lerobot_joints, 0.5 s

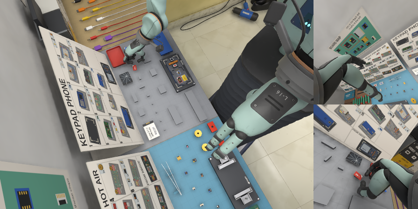R joints 24 89 -71 111 21 -45 131, 358 -456 18, 8 13 -99, 84 -54 0, 9, tips 14 23 90, 15 53 92, 5 37 62. L joints 126 38 -87 90 120 -95 108, 471 -29 463, 0 0 -100, -100 0 0, 81, tips 13 10 103, 18 -89 104, 3 -90 105. Torso joints 354. Base. Camera 614 -52 799, -23 -25 -94, -71 70 -1
{"right_j1.pos": 24.4, "right_j2.pos": 88.6, "right_j3.pos": -71.3, "right_j4.pos": 111.4, "right_j5.pos": 20.7, "right_j6.pos": -45.4, "right_j7.pos": 131.4, "right_grip.pos": 11, "right_thumb_x.pos": 14.2, "right_thumb_y.pos": 23.3, "right_thumb_z.pos": 90.2, "right_index_x.pos": 14.9, "right_index_y.pos": 52.5, "right_index_z.pos": 91.7, "right_middle_x.pos": 5.0, "right_middle_y.pos": 36.6, "right_middle_z.pos": 61.6, "left_j1.pos": 126.1, "left_j2.pos": 38.3, "left_j3.pos": -87.1, "left_j4.pos": 90.3, "left_j5.pos": 119.7, "left_j6.pos": -94.6, "left_j7.pos": 108.2, "left_grip.pos": 100, "left_thumb_x.pos": 12.7, "left_thumb_y.pos": 10.3, "left_thumb_z.pos": 103.3, "left_index_x.pos": 17.8, "left_index_y.pos": -89.0, "left_index_z.pos": 104.3, "left_middle_x.pos": 3.4, "left_middle_y.pos": -89.5, "left_middle_z.pos": 105.2, "t1.pos": 354.1, "forward.pos": 0.0, "left.pos": 0.0, "turn_left.pos": 0.0}

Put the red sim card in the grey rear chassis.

{"right_j1.pos": 24.7, "right_j2.pos": 88.3, "right_j3.pos": -71.2, "right_j4.pos": 110.7, "right_j5.pos": 21.8, "right_j6.pos": -45.8, "right_j7.pos": 131.5, "right_grip.pos": 9, "right_thumb_x.pos": 14.3, "right_thumb_y.pos": 25.0, "right_thumb_z.pos": 90.2, "right_index_x.pos": 14.9, "right_index_y.pos": 53.5, "right_index_z.pos": 91.7, "right_middle_x.pos": 5.0, "right_middle_y.pos": 36.6, "right_middle_z.pos": 62.6, "left_j1.pos": 126.1, "left_j2.pos": 38.3, "left_j3.pos": -87.1, "left_j4.pos": 90.3, "left_j5.pos": 119.7, "left_j6.pos": -94.6, "left_j7.pos": 108.2, "left_grip.pos": 100, "left_thumb_x.pos": 12.7, "left_thumb_y.pos": 10.3, "left_thumb_z.pos": 103.3, "left_index_x.pos": 17.8, "left_index_y.pos": -89.0, "left_index_z.pos": 104.3, "left_middle_x.pos": 3.4, "left_middle_y.pos": -89.5, "left_middle_z.pos": 105.2, "t1.pos": 354.1, "forward.pos": 0.0, "left.pos": 0.0, "turn_left.pos": 0.0}
